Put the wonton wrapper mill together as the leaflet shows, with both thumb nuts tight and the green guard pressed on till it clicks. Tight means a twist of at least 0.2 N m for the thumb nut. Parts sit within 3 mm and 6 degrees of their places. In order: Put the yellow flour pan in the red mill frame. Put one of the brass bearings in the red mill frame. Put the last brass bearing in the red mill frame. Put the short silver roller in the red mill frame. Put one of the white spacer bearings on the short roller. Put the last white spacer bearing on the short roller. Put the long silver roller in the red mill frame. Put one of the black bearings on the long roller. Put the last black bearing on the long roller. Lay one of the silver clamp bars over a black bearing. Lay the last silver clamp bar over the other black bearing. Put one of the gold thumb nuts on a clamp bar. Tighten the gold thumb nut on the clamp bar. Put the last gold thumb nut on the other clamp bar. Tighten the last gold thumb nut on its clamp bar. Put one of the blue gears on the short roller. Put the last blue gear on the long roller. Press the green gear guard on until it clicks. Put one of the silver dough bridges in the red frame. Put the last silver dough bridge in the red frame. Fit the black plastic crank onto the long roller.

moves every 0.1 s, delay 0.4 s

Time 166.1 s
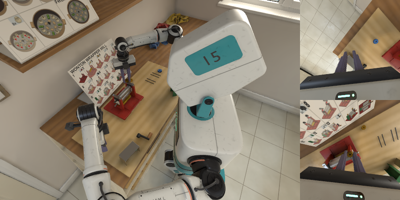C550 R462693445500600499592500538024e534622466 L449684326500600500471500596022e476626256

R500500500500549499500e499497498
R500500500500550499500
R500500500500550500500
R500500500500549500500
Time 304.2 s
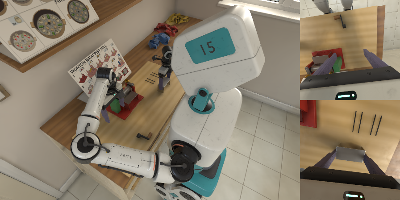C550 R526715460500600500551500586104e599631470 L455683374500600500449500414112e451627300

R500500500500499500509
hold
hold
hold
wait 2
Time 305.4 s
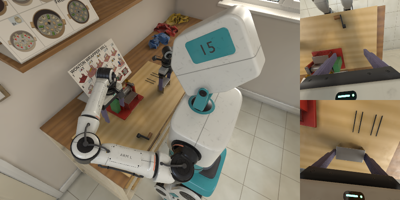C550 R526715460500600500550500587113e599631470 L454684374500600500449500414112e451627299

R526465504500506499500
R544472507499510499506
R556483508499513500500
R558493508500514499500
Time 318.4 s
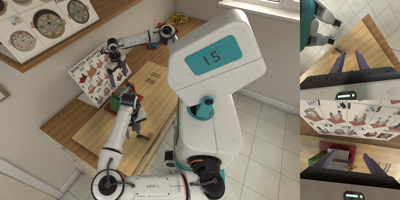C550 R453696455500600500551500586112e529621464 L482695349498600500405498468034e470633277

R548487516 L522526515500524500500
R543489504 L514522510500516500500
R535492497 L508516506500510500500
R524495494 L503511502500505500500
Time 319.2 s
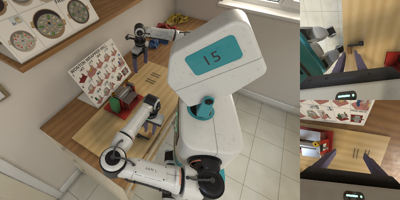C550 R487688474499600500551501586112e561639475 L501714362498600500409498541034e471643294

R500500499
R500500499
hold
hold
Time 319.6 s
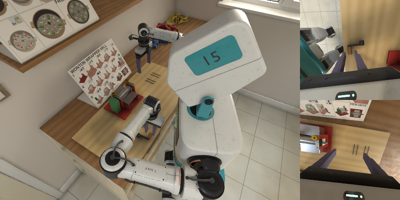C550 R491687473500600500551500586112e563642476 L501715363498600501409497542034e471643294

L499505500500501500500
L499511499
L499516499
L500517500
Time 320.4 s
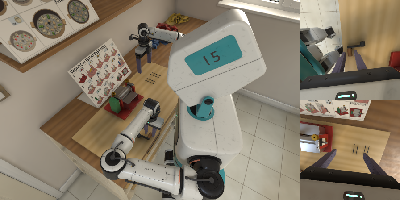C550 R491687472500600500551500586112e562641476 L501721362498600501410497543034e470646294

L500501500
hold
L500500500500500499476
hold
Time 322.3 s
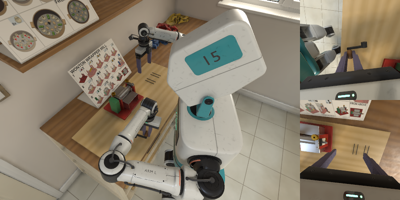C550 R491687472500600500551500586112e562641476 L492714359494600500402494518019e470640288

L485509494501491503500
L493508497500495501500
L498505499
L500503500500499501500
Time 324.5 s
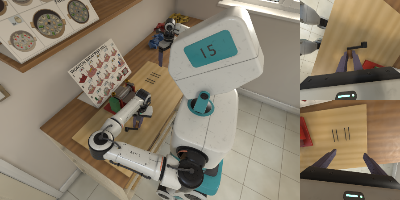C550 R538687489500600500576500565112e611642468 L483717380483599500401483503019e456640318

B500500431
B500500437
R499500500 B500500444
B500500451
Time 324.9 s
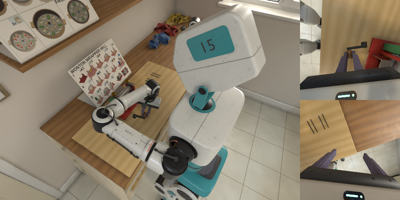C550 R575687492500600500589500545112e641642454 L496717398484599504405483526019e455640345

B500500460
L499499499 B500500470
R499500500 B500500481
L499500500500500499500 B500500491
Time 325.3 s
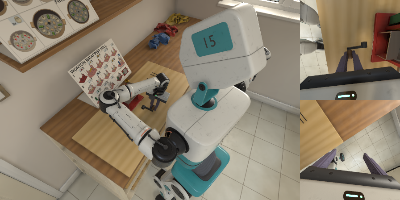C550 R601687488500600500596500529112e656642442 L507717409485599507411483542019e457640361

R499500501
hold
hold
hold
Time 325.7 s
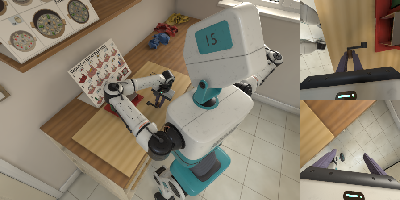C550 R616687483500600500598500519112e667642432 L515717414486599509415483551019e460640371

L500493501
L498484502
L494472508
L490463516
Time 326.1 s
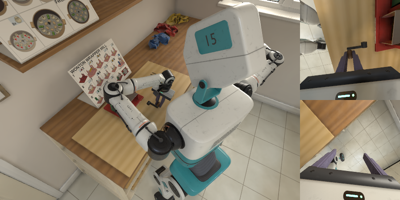C550 R616687484500600500598500519112e666641433 L515717414487599509415484551019e459641371

L484461527
L477466536
L473474542
L471482545
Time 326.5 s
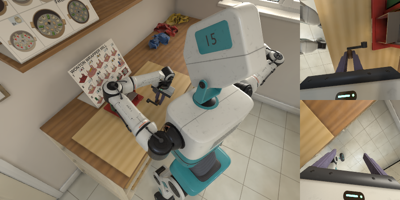C550 R616687484500600500598500519112e666641432 L513708417487599509415484551019e459635370

L470493546
L471503545
L477514535
L484521524
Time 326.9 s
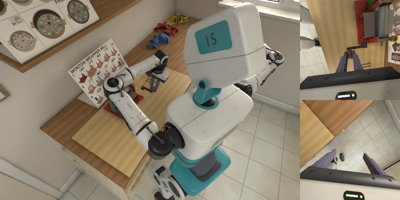C550 R616687484500600500598500519112e666641432 L502694434487599508415485551019e463631372

L492520512
L498516504
L500510501500500501500
L500506500
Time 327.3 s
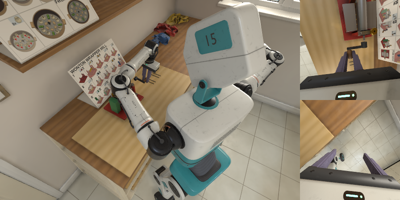C550 R616687484500600500598500519112e666641432 L491696450487599508415485551019e469635377

L500503500
hold
hold
hold
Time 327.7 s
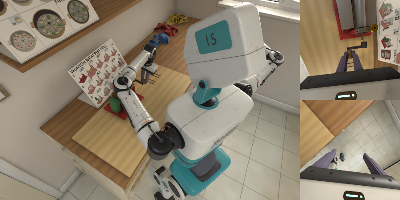C550 R616687484500600500598500519112e666641432 L490702453486599508415484551019e470638378

hold
L500505500500501499500
L500509500
L499508498
L498504496
L497501496500500499500
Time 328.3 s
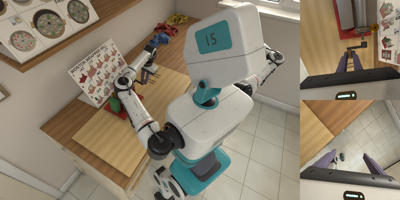C550 R616687484500600500598500519112e666641432 L490703453486599508415484551019e470638378

L497500495
L496500493
L495500492
L494501491
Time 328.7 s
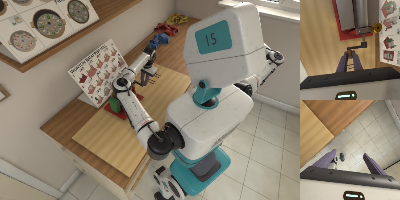C550 R616687484500600500598500519112e666641432 L489706451487599508416485552019e468640377

L494501491
L496501493
L498501496
hold
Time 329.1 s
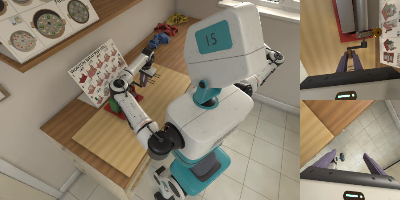C550 R616687484500600500598500519112e666641432 L488706448487599508416485552019e464639374

hold
L499501500499500500508
hold
hold
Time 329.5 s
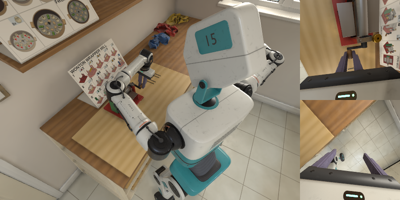C550 R616687484500600500598500519112e666641432 L486706446487599508416485552019e462639373

L500503500
L499507501500500499500
L497513502500500498500
L495517503499500498500
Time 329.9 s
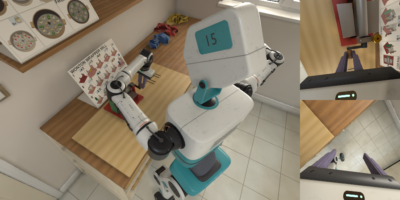C550 R616687484500600500598500519112e666641432 L486706446487599507416485552019e462639373

L493518504498500497500
L491518506498500496500
L489516507498500495500
L487514508497500495500
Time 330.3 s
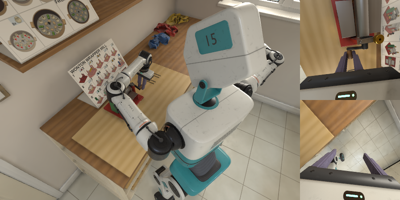C550 R616687484500600500598500519112e666641432 L485711446489599507415487552020e462642373

L486510509497500496500
L486506509498501497500
L488503507499501498500
L490501505
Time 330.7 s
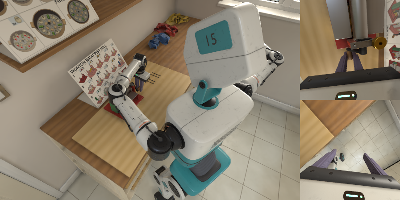C550 R616687484500600500598500519112e666641432 L480718449496600503414495552020e464647375

L493500504500500499500
L494500504
L496499503
L498499501
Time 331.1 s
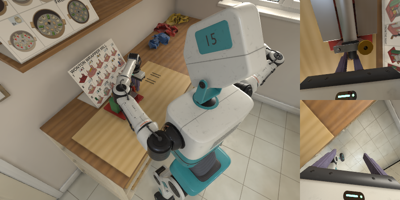C550 R616687484500600500598500519112e666641432 L475720452500600500415500552020e468649377

hold
L499500500
hold
hold
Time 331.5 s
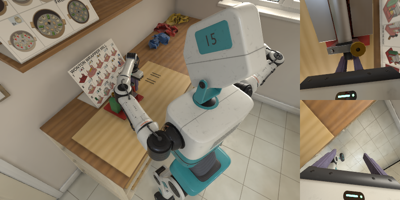C550 R616687484500600500598500519112e666641432 L473720454501600500415500552020e469650378

L500499500500500500515
L500499500500500500508
hold
hold
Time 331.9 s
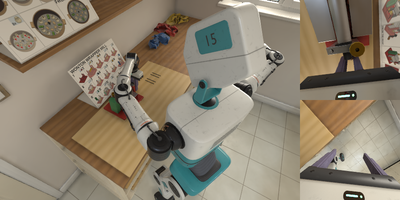C550 R616687484500600500598500519112e666641432 L473720454500600500415500552020e469650378

hold
hold
hold
hold
L500494500
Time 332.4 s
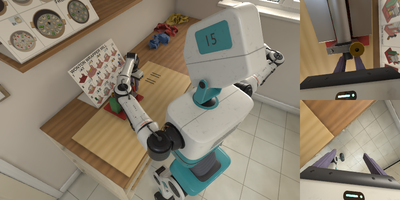C550 R616687484500600500598500519112e666641432 L473720454500600501415500552028e469649378

L500485500
L500471500
L500462500
L499461501
L498464501
L494465499
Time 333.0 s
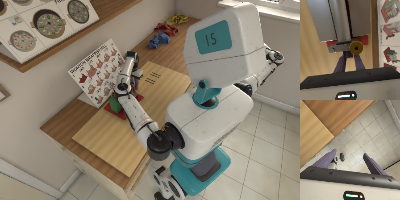C550 R616687484500600500598500519112e666641432 L473715454500600500415500552028e469646378

L491465495499500500532
L487471488
L483479481
L477484471
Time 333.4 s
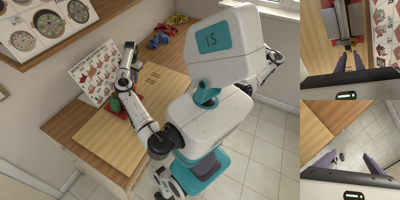C550 R616687484500600500598500519112e666641432 L472698454500600501415500552028e471637379

L473487462
L469490454
L466494448
L466496445
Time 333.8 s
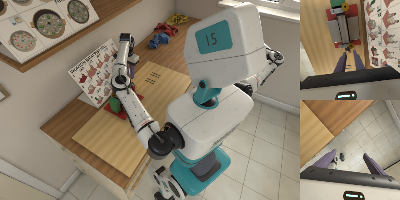C550 R616687484500600500598500519112e666641432 L465686447500600500415500552036e462632371

L467497445
L467498445
L468499444
L468499444e486502447
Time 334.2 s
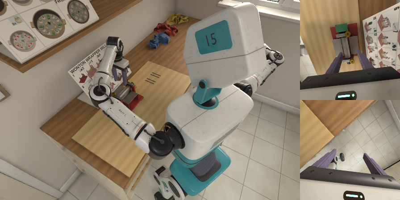C550 R616687484500600500598500519112e666641432 L451682426500600501415500552060e444632350

L469500445
L473501450
L478502458
L484503470
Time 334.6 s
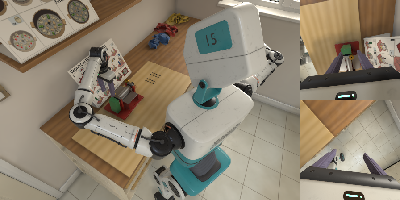C550 R616687484500600500598500519112e666641432 L439681405500600501415500552060e436634332

L490503481
L495504490
L497504495
hold
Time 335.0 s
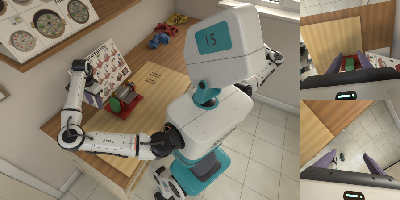C550 R616687484500600500598500519112e666642433 L426682381500600501415500552060e433637308

hold
hold
hold
hold
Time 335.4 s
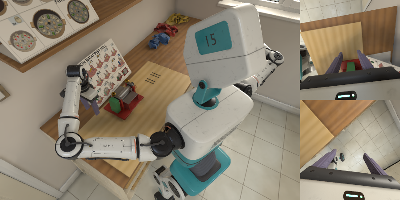C550 R616687484500600500598500519112e666642433 L424683377500600500415500552060e433638306

hold
hold
hold
hold
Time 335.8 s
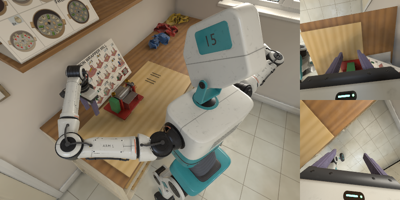C550 R616687484500600500598500519112e666642433 L423683377500600500415500552060e433638306

hold
hold
hold
hold
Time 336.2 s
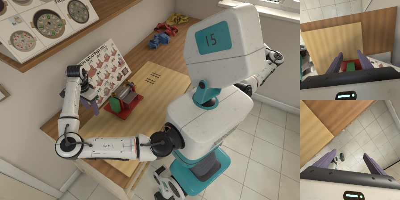C550 R616687484500600500598500519112e666642433 L423683377500600500415500552060e433638306

done
